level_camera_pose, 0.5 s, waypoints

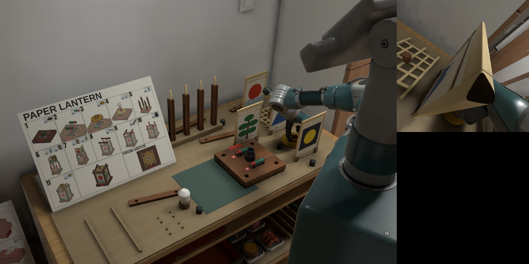R 355 852 1173, 0 100 0, 88 0 47, 17, tips 15 23 124, 16 68 125, 6 43 72, -10 40 63, -21 39 57. Base. Camera 881, 0 58 82, 100 0 0
R589713543500600500588500547017t500500500i500500500m500500500r500500500l500500500 B500500500

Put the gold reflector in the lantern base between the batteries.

R582697538499600500581501558002t502513497i502487497m500500495r500500495l500500496
